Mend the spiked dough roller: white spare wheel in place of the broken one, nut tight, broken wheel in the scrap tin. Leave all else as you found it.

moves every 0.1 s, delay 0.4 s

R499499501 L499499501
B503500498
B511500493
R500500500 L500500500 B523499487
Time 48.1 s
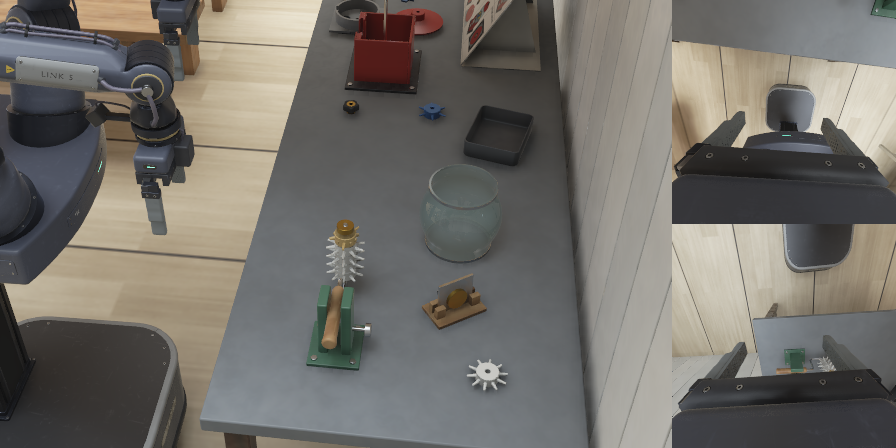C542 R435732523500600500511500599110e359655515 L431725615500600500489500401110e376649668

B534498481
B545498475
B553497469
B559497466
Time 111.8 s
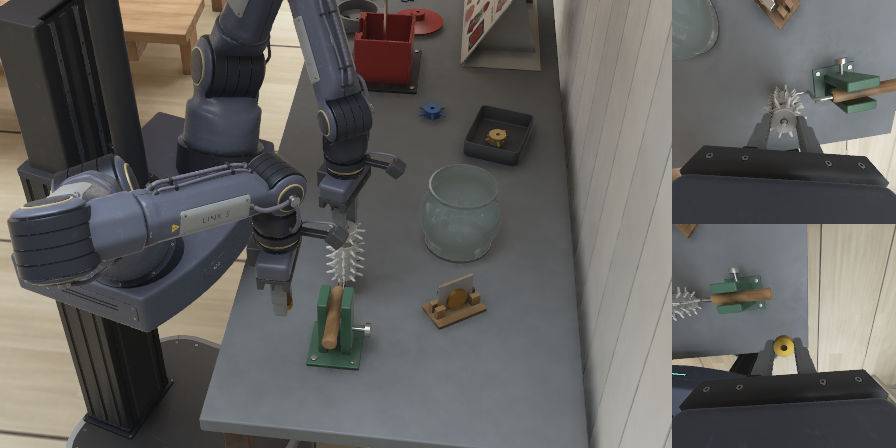C542 R477762501500600500485500401027e415687456 L501775557500600500458500409036e480654600

hold
hold
L499500501500500500516
hold
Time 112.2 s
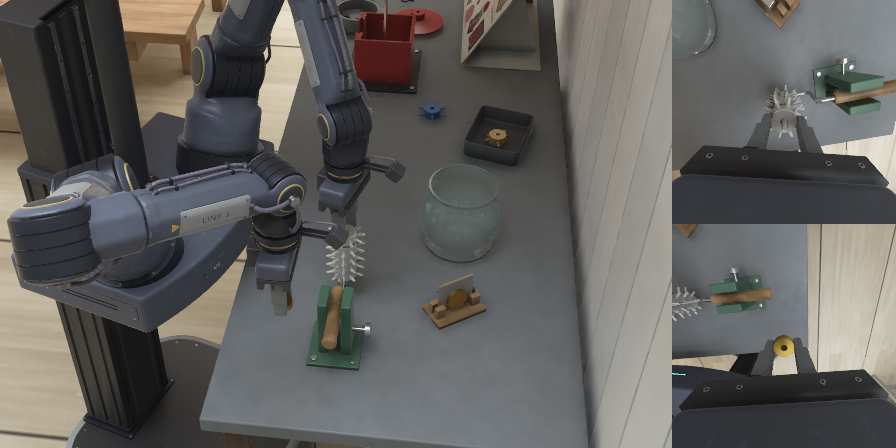C542 R477762501500600500485500401027e415687456 L501777557500600499458499409036e481655599

hold
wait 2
L500499501
hold
L500495501
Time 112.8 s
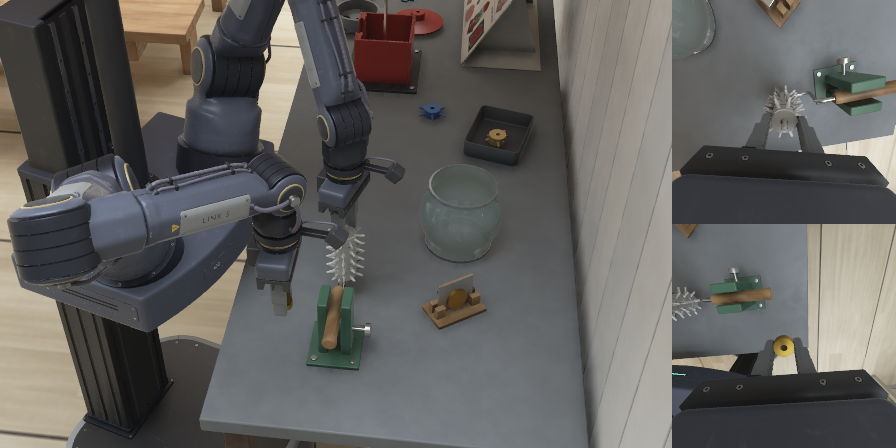C542 R477762501500600500485500401027e415687456 L501777557500600500458500409053e481655599

L499490501
R501499505500499500500 L500481502
R503499510500497500500 L501473505
R508499521500493500500 L506472517
R513498534500489500500 L512478532
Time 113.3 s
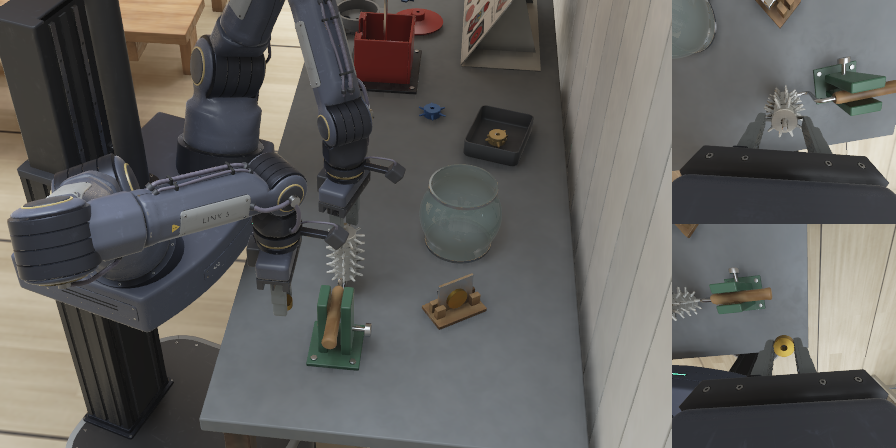C542 R477762501500600500485500401027e415687456 L501776557500600500458499409052e480654601

R518498543500486500500 L517486544
R520498549500484500500e555508515 L519490549
R521498551500484499500e556510520 L519492550
R521498552500483499500e554509526 L519492551
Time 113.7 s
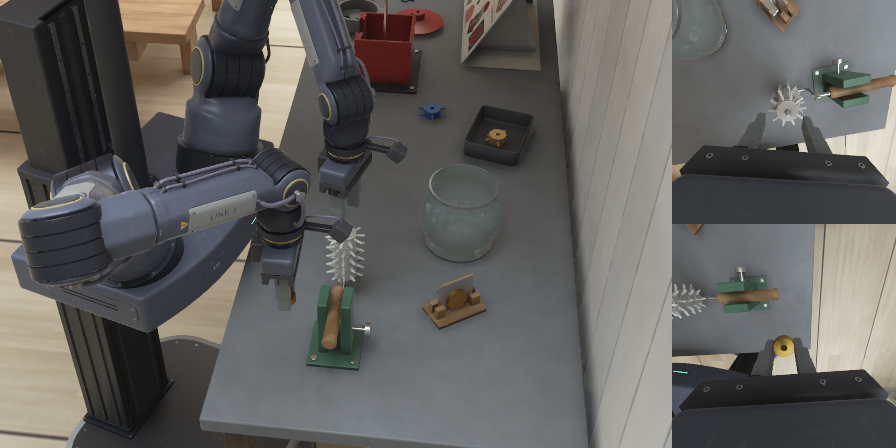C542 R479762507500600500493500400027e425688457 L503765562500600499458499409052e476651613

R521498551500483500500e551509531 L519491551
R521498551500483500500e548509534 L519491550
R519500548500484499500e542509535 L518492547
R518502546501485499500e537511535 L517493544
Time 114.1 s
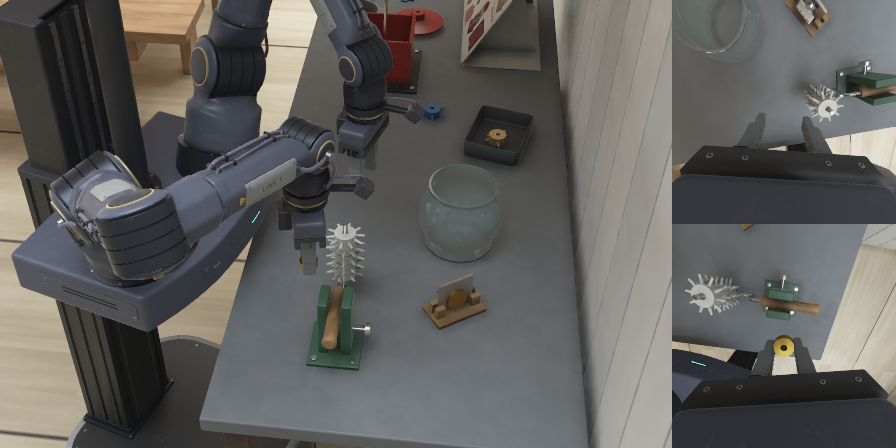C542 R489762528500600500516500401027e448691465 L511761582500600499458499409052e473650629

R514507535501488499500 L513494534501500499500
R508512519500492499500 L508496522
R502512507500496500500 L503498511
R500509502 L501498503
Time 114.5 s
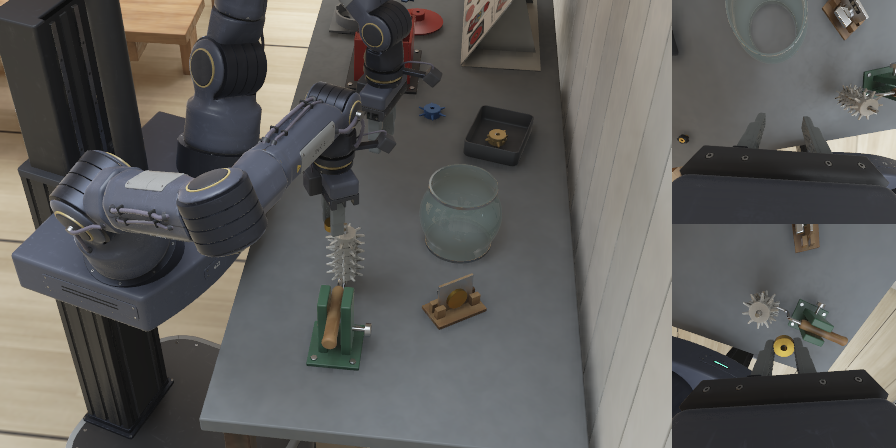C542 R497762546500600499538500407027e463694477 L519758601499600499458499409052e469650637

R499506500
hold
hold
hold
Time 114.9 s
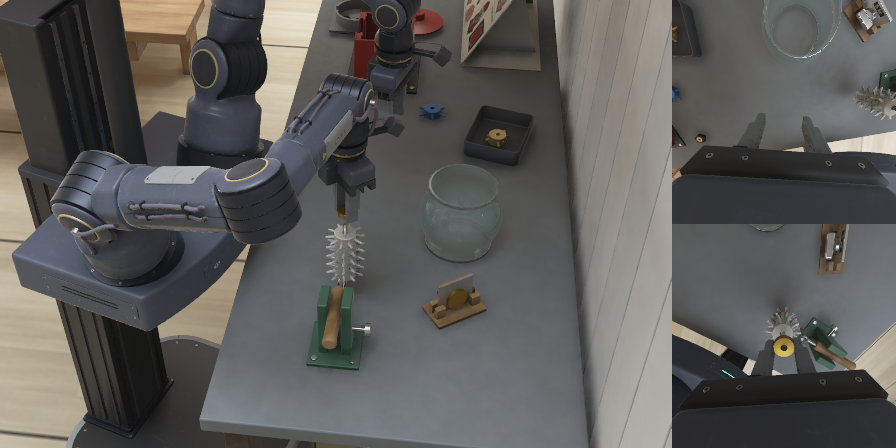C542 R501767557500600500550500413027e472698485 L523757612500600499458499409052e467650640

hold
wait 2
R498499498 L499500499
L498500498
hold
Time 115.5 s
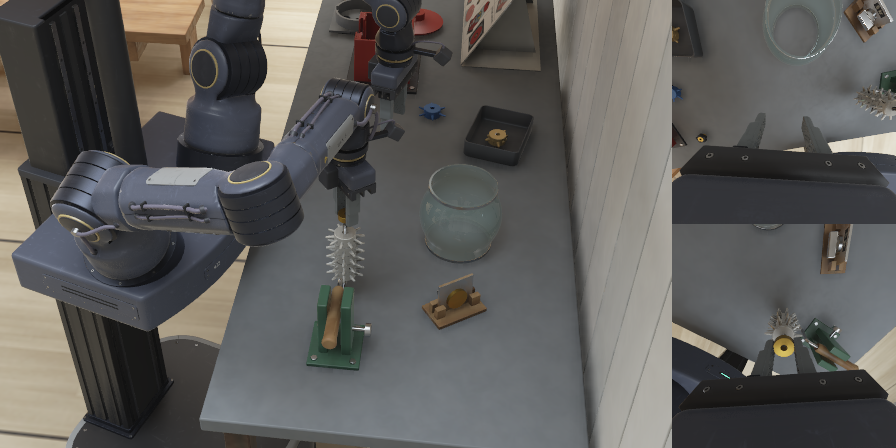C542 R501768557500600500549500413027e473699485 L524757612500600500458500409052e467650640

hold
L499499500
hold
R499500500
R498501500 L499499500
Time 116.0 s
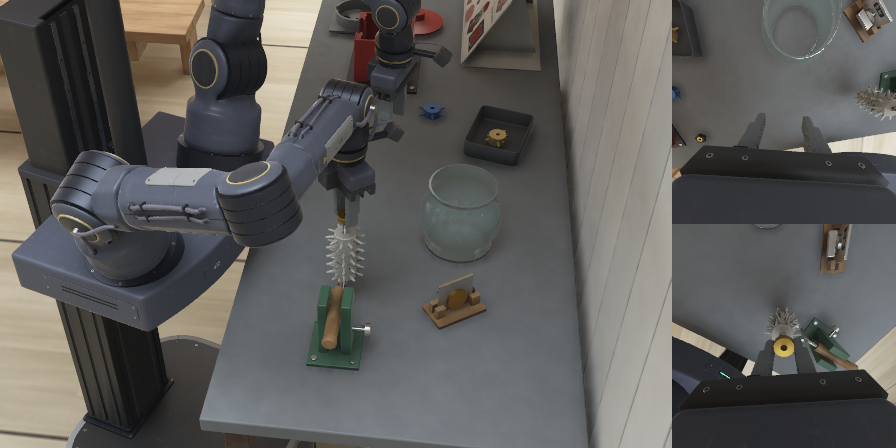C542 R501768556500600500549500413027e472699485 L523757611500600500458500409052e467650640

R498501500
R499501500
R499502500
R499503500
R499504500
R499504500
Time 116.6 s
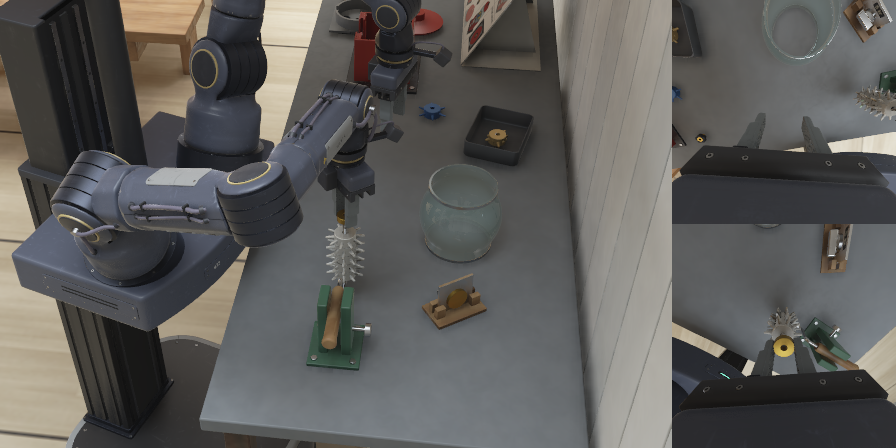C542 R501768557500600500549500413027e472699485 L523757611500600500458500409052e467650640

R498503500
R499503500
R499503500
R499503500
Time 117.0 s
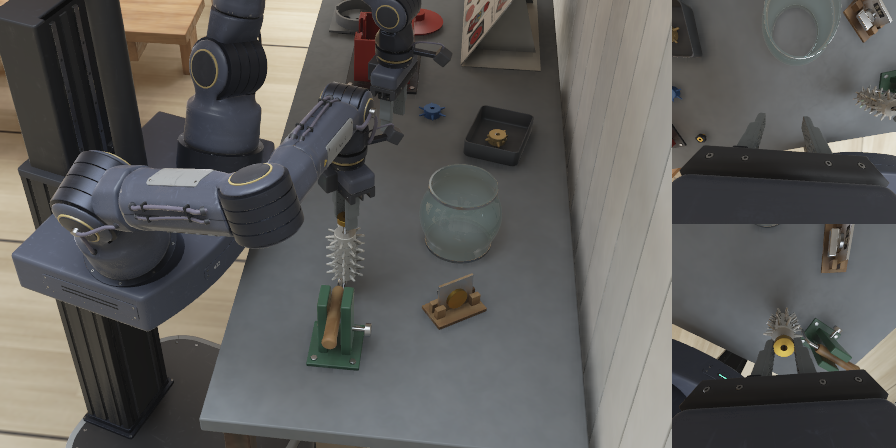C542 R501770557500600500549500413027e473700485 L523757611500600500458500409052e467650640

R499503500
R499504500
R499504499
hold
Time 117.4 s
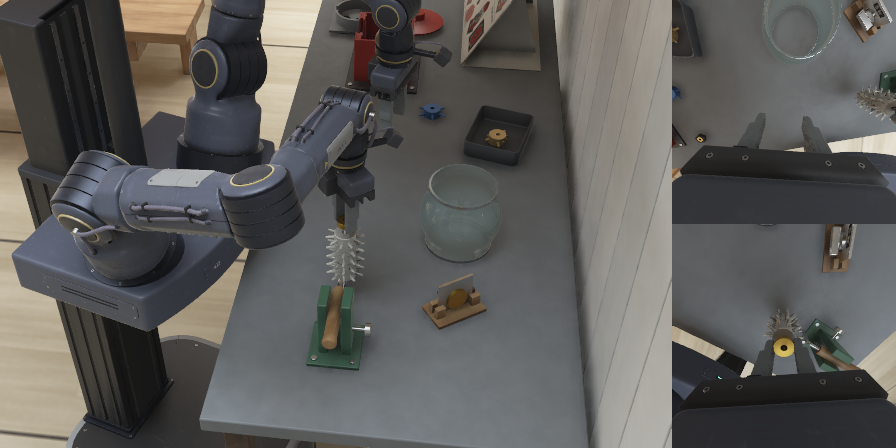C542 R501772557500600500549500413027e473700485 L524757611500600500458500409052e467650640

hold
R499501499500505499500
R499501499500513499500
R499501499500530500500e499497501
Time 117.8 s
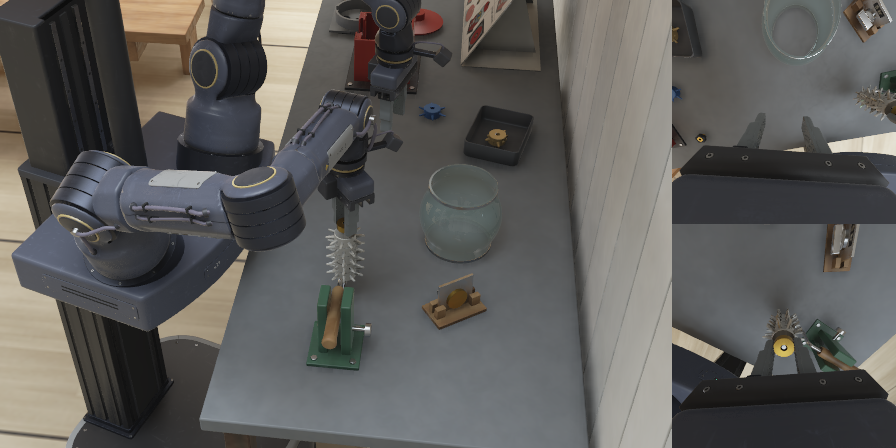C542 R501773557500600500549500413027e473701485 L523757611500600500458500409052e467650640

R499501499500546500500
R499501499500554500500
R499501499500554500500e496488503
R499501499500554500500
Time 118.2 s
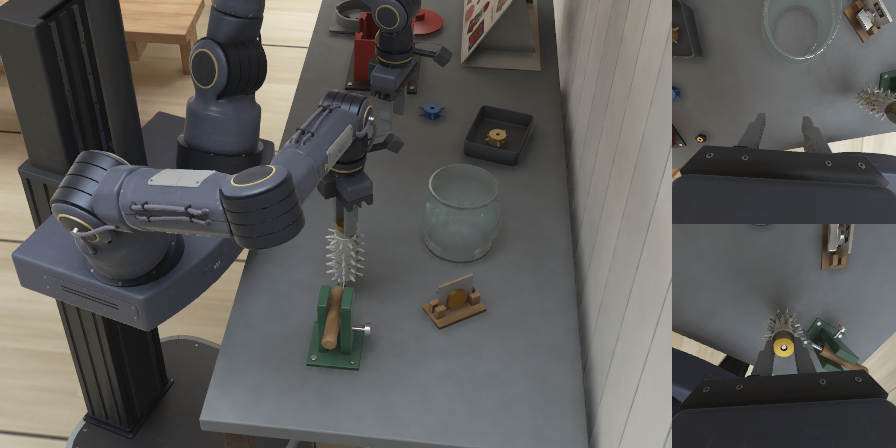C542 R501773557500600500537500407027e473700485 L524757611500600500458500409052e467651640

R499501499500554500500
R499501499500554500500e496487506
R499501499500555500500
R499501499500554500500
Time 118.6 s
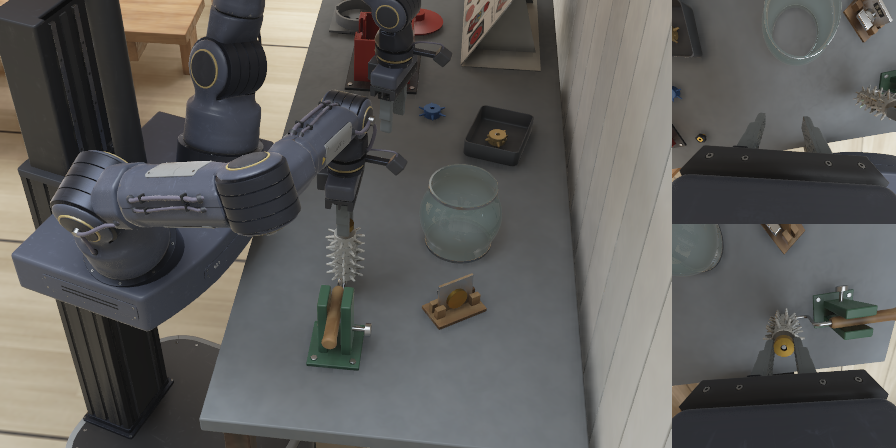C542 R501773557500600500471500404027e472695487 L523757611500600500458500409052e467651640

R499501499500555500500e496487508
R499501499500555500500
R499501499500554500500
R499501499500554500500e495488510
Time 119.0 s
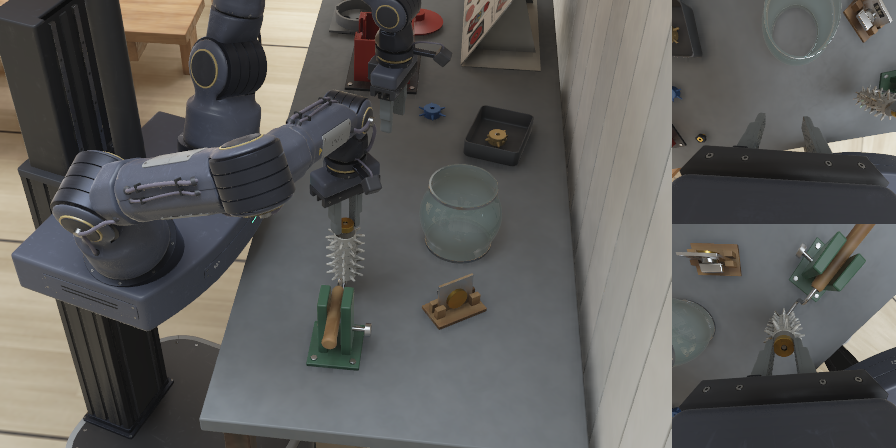C542 R501773557500600500407500463027e469687490 L524757611500600500458500409052e467650640

R499501499500554500500
R499501499500555500500
R499501499500554500500
R499501499500554500500e495488512
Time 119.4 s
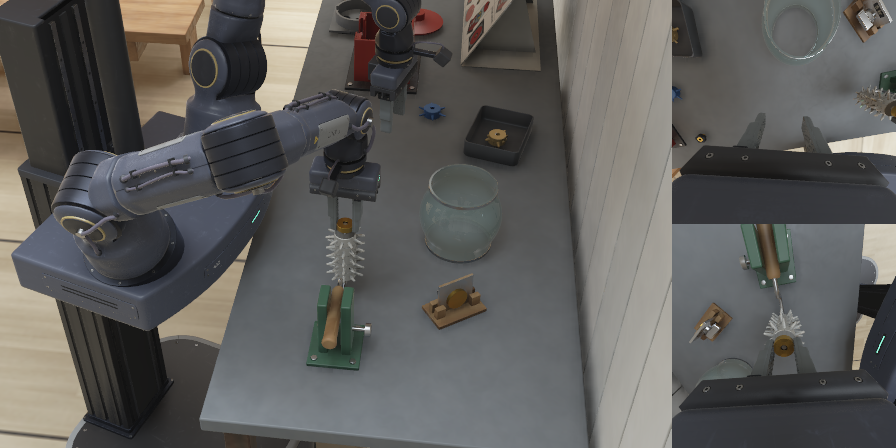C542 R501773557500600500405500532027e468683493 L523757611500600500458500409052e468650639

R499501499500554500500
R499501499500555500500
R499501499500555500500e495489514
R499501499500554500500
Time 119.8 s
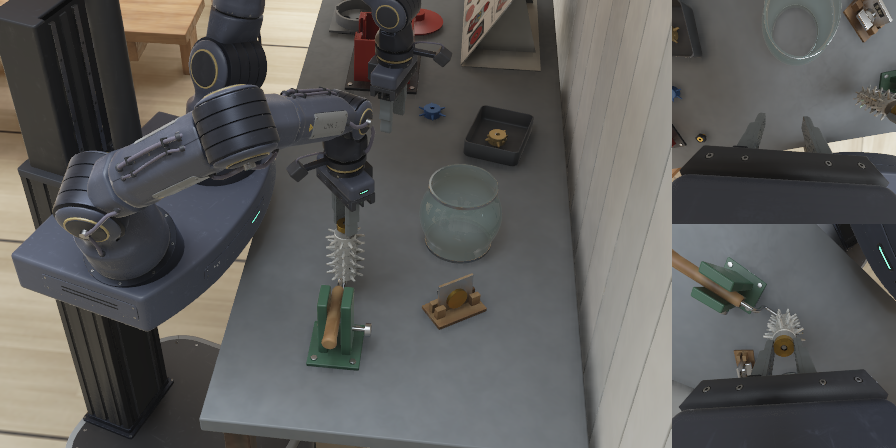C542 R501773557500600500466500594027e464675500 L523757611500600500458500409052e467651640

R499501499500554500500
R499501499500555500500
R499502500500555500500e495492515
R499502500500554500500
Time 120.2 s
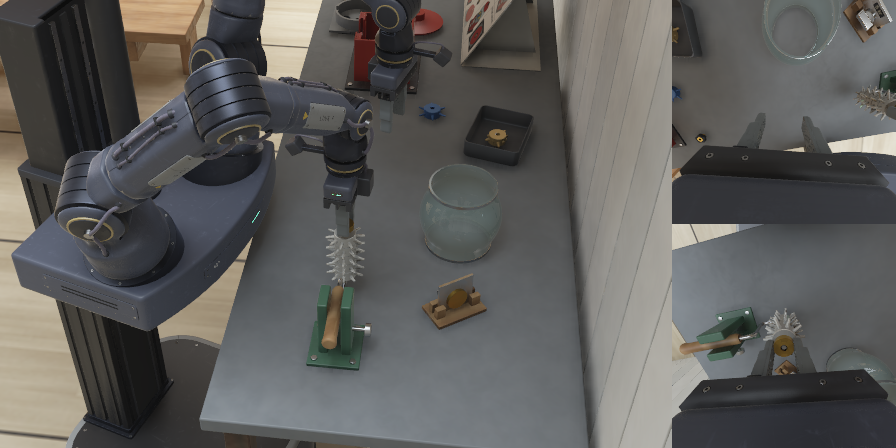C542 R501773557500600500544500590027e462670505 L523757611500600500458500409052e468650639

R499501500500550500500
R499501500500532500500
hold
hold
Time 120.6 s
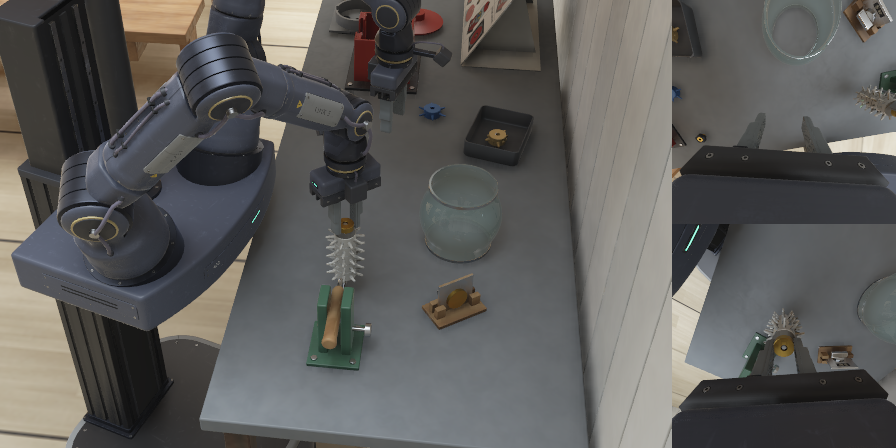C542 R501773557500600500595500531027e459666512 L523757611500600500458500409052e468651639

hold
R499499500
hold
hold
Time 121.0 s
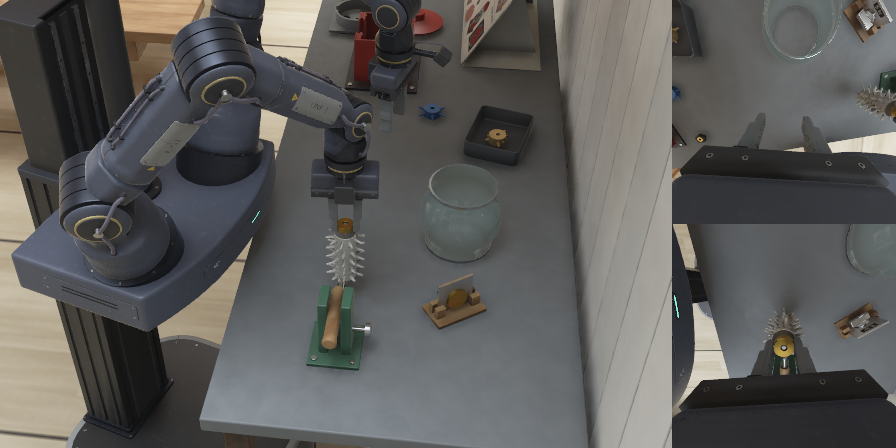C542 R501773557500600500600500494027e458664515 L524757611500600500458500409052e468651639

hold
R499500500500498500510
R499501500500493500500
R499501500500475500500
R499501500500456500500
R499500499501448500500
R499500499501445500500e508512480
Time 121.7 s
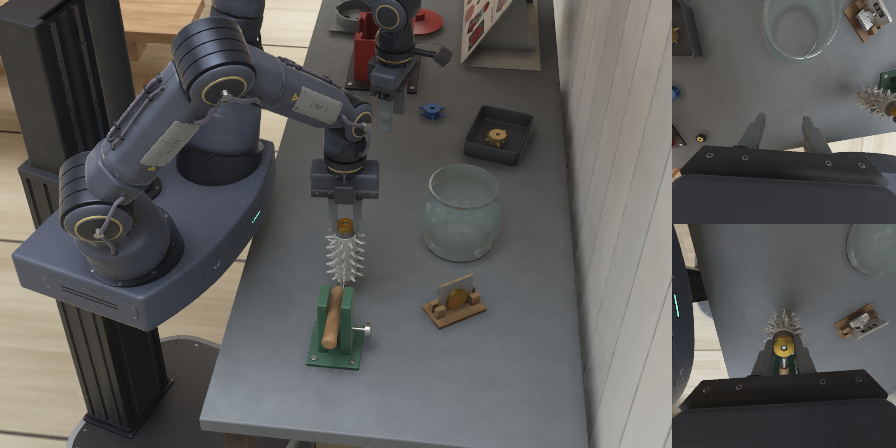C542 R501773557500600500600500498029e458664515 L523757611500600500458500409052e467651640

R499500500500446500500
R499500500500446500500
R499499500500445500500e507513484
R498499499500446500500
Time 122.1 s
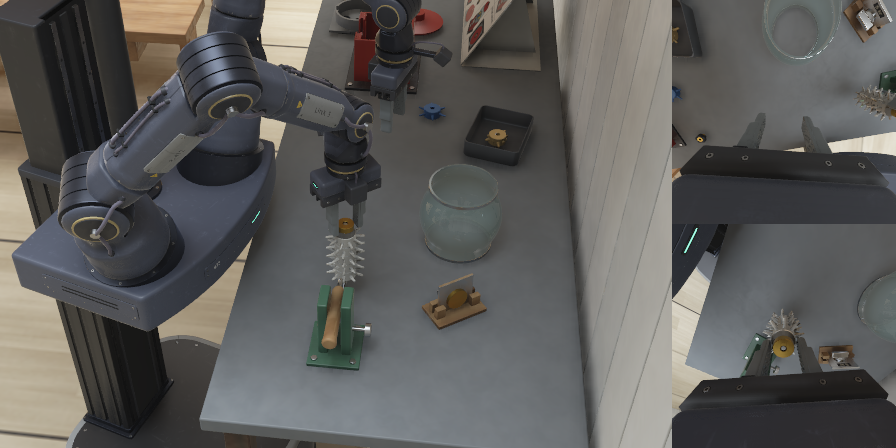C542 R501774557500600500576500565037e461668508 L524757611500600499458500409052e467651640

R499500500500446500500
R499500500500447500500e507514486
R499500500500447500500
R499499499500446499500
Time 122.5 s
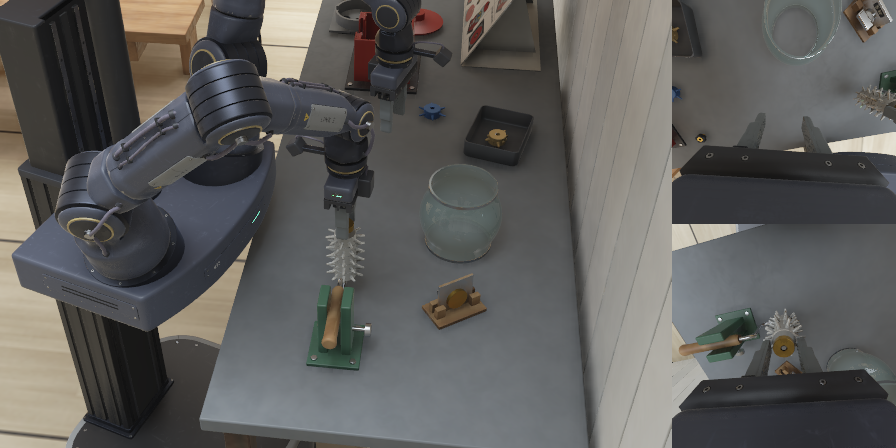C542 R501774557500600500506500600037e463674502 L523757611500600500458500409052e467651640

R499499500500446499500e507515488
R498500500500445500500
R499500500500446500500
R499499500500446500500
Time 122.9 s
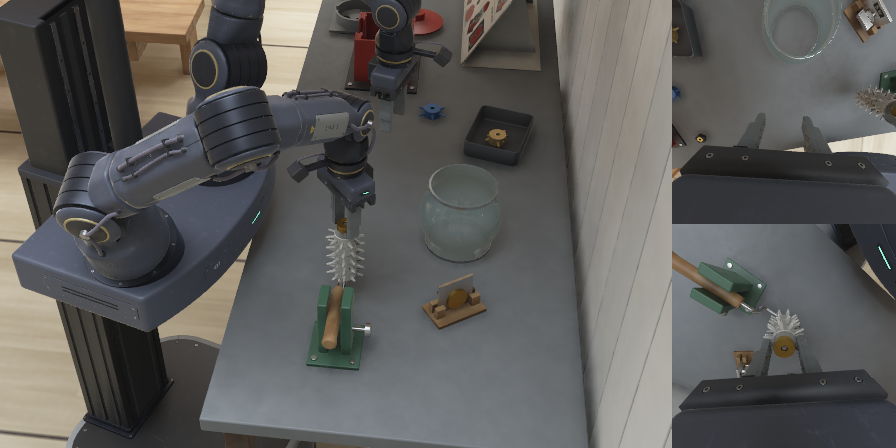C542 R501774557500600500433500574037e466679497 L524757611500600500458500409052e467651640

R499499500500446500500e506516490
R499500499500445500500
R499500499500446500500
R499500500500446500500e505516492
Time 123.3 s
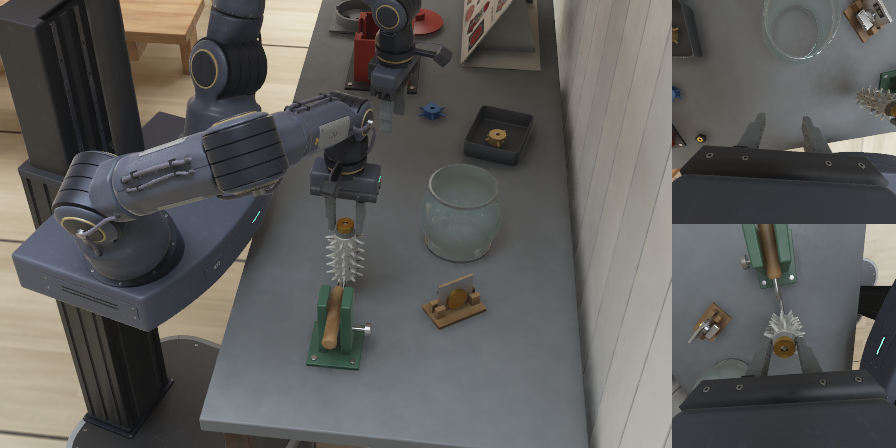C542 R501774557500600500400500502037e469685492 L524757611500600500458500409052e467651640

R499500500500446499500
R499500500500445500500
R499499500500446500500e505515494
R499499500500445500500
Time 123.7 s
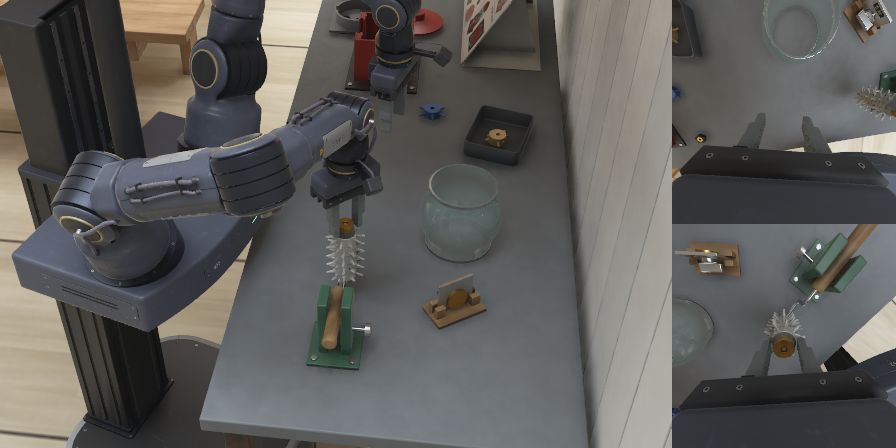C542 R501774557500600500429500429037e471692488 L523757611500600500458500409052e467651640

R498500500500446500500
R498500500500446500500e503515494
R499499500501446500500
R499499500501449500500
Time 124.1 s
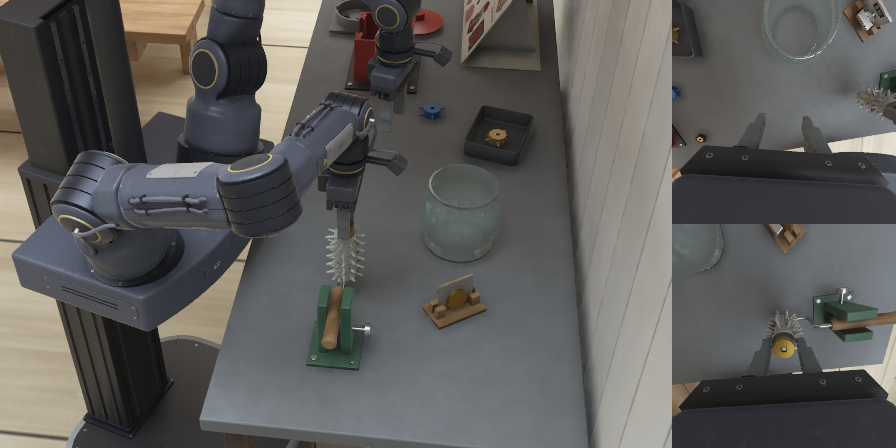C542 R501774557500600500492500400037e472697487 L524757611500600499458500409052e467651640

R499499500500468500500
hold
hold
hold
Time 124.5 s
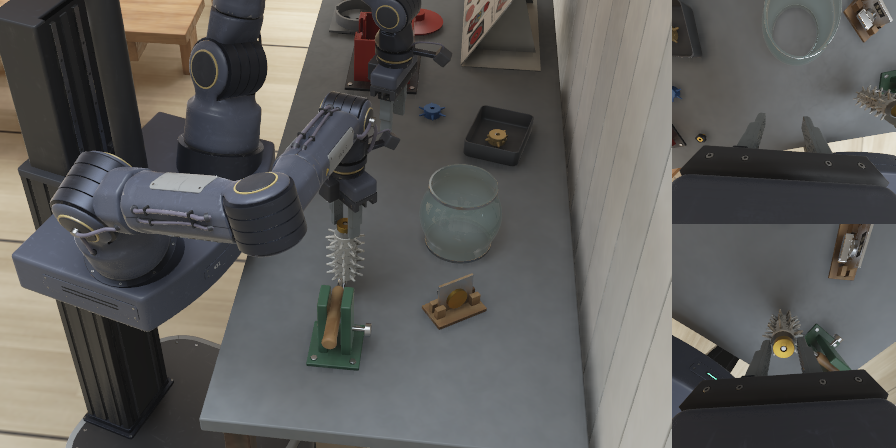C542 R501774557500600500567500426037e474703484 L523757611500600500458500409052e467651640

R499500499500502499477
R499500499500504499500e501503500
R499499500500506500500
R499499500500511500500
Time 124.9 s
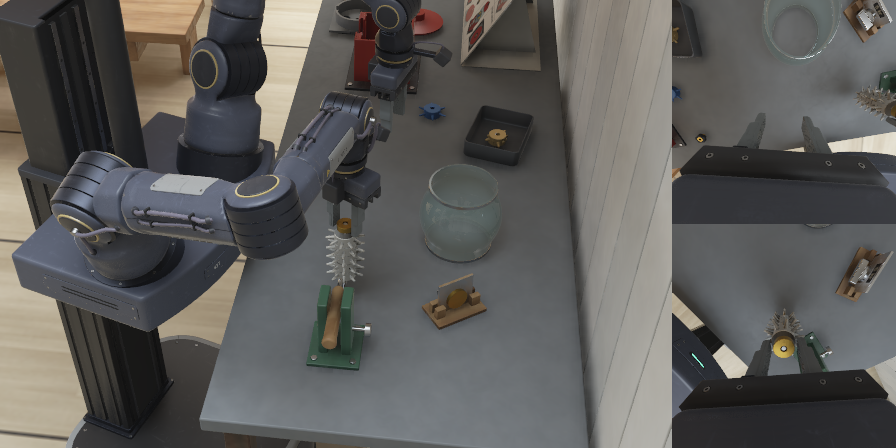C542 R501774557500600500580500439037e474704484 L524757611500600500458500409052e467651640

R499499500500528500500
R499499500500545500500e497490502
R499499500500552500500
R499499500500554500500
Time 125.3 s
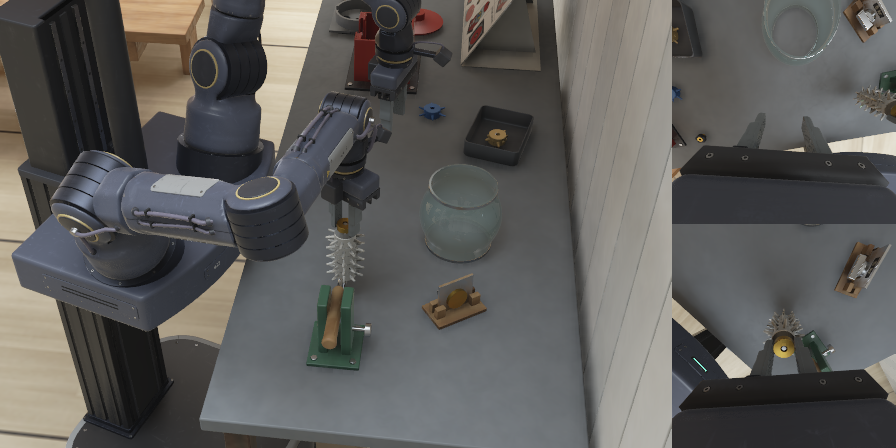C542 R501774557500600500573500432027e474704484 L523757611500600500458500409052e467651640

R499499500500554500500e497488504
R499499500500553500500
R499499500500553500500
R499499500500554500500e496487505
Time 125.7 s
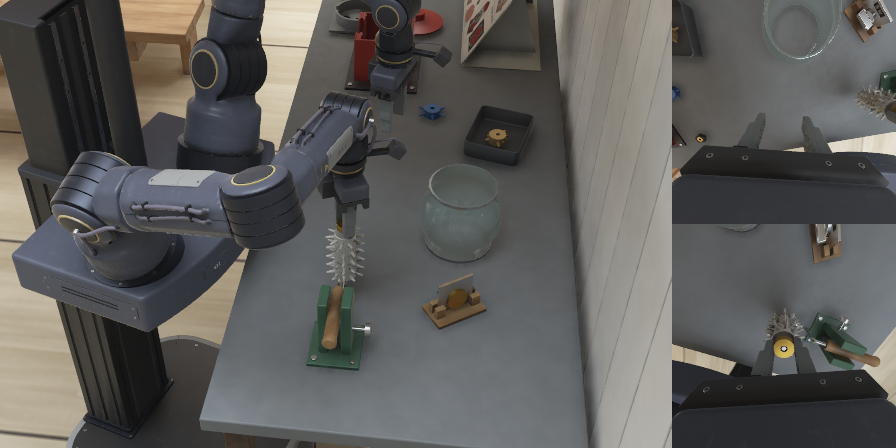C542 R501774557500600500510500400027e473698486 L523757611500600500458500409052e467651640

R499500500500554500500
R499500500500553500500
R499500500500553500500e496487507
R499500500500553500500
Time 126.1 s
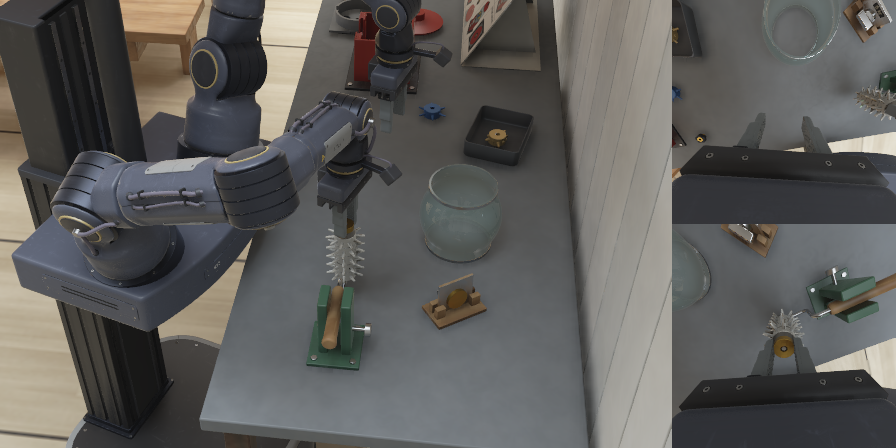C542 R501774557500600500435500424027e471693488 L523757611500600500458500409052e467651640

R499500499500554500500
R499500500500554500500e495487509
R499500500500554500500
R499500500500553500500
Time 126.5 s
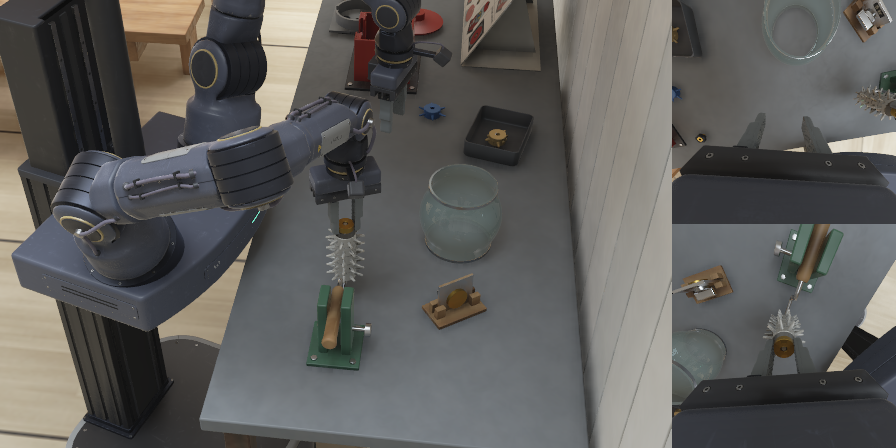C542 R501774557500600500400500493027e469687491 L523757611500600500458500409052e467650640

R499500500500554500500e495487510
R499500500500553500500
R499500500500554500500
R499500500500554500500
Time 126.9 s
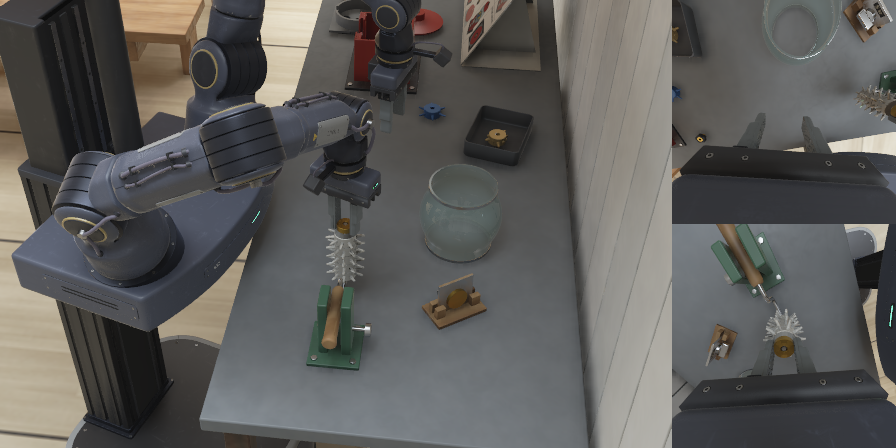C542 R501774557500600500426500567027e467680496 L523757611500600500458500409052e467651640

R499500500500553500500e494489511
R499500500500554500500
R499500500500554500500
R499500500500554500500
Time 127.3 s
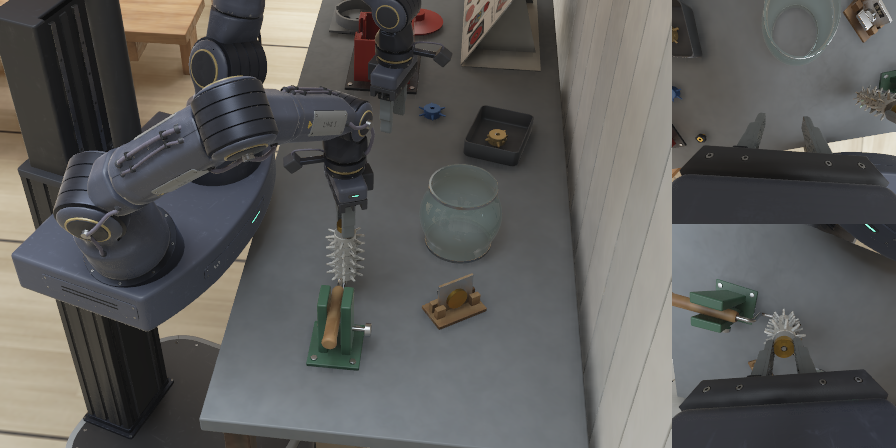C542 R501774557500600500485500599027e465676500 L523757611500600500458500409052e467651640

R499500500500553500500e495491513
R499500500500553500500
R499500500500553500500
R499500500500549500500
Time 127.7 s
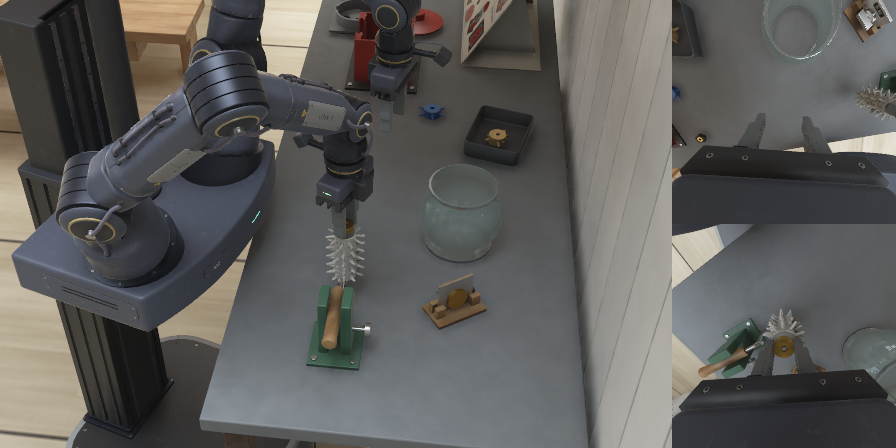C542 R501774557500600500569500572027e461669508 L523757611500600500458500409052e467651640

R499500500500532500500
R499500500500512500500
hold
hold
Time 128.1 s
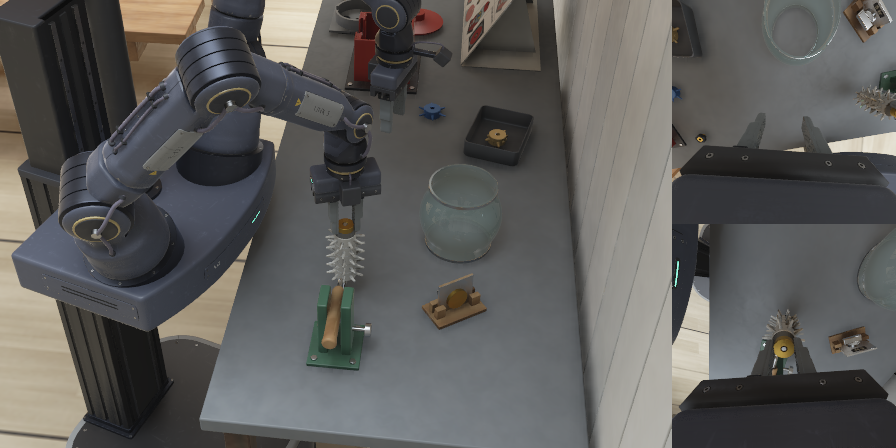C542 R501774557500600500600500504027e459665514 L523757611500600500458500409052e467651640

R499500500500498500510
R499500500500492500500
R499500500500474500500e505506488
R499500499500456500500
R499499499500448500500
